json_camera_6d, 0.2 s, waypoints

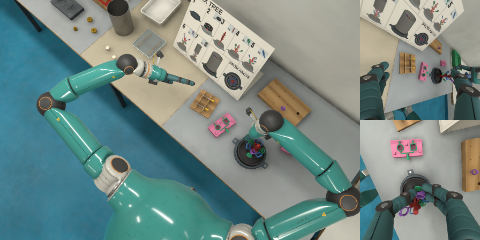R 284 52 1121, 1 21 98, 81 -57 11, 12, tips 0 -15 145, 12 12 145, -12 17 147. L 0 -155 1148, 79 17 59, 56 21 -80, 126, tips 0 73 146, 12 -71 147, -12 -72 147. Base. Camera 1236, -1 -32 -95
{"right": {"position": [0.284, 0.052, 1.121], "rotation": [-0.586, -0.792, 0.172, 0.810, -0.575, 0.113], "gripper": 0.012, "thumb": [0.000, -0.015, 0.145], "index": [0.012, 0.012, 0.145], "middle": [-0.012, 0.017, 0.147]}, "left": {"position": [0.000, -0.155, 1.148], "rotation": [0.260, -0.963, -0.073, 0.558, 0.212, -0.802], "gripper": 0.126, "thumb": [0.000, 0.073, 0.146], "index": [0.012, -0.071, 0.147], "middle": [-0.012, -0.072, 0.147]}, "base": [0.000, 0.000, 0.000]}

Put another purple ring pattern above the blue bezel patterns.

{"right": {"position": [0.284, 0.053, 1.121], "rotation": [-0.586, -0.792, 0.172, 0.810, -0.575, 0.113], "gripper": 0.000, "thumb": [0.000, -0.012, 0.144], "index": [0.012, 0.012, 0.145], "middle": [-0.012, 0.011, 0.145]}, "left": {"position": [0.000, -0.155, 1.148], "rotation": [0.260, -0.963, -0.076, 0.558, 0.214, -0.801], "gripper": 0.126, "thumb": [0.000, 0.073, 0.146], "index": [0.012, -0.071, 0.147], "middle": [-0.012, -0.072, 0.147]}, "base": [0.000, 0.000, 0.000]}
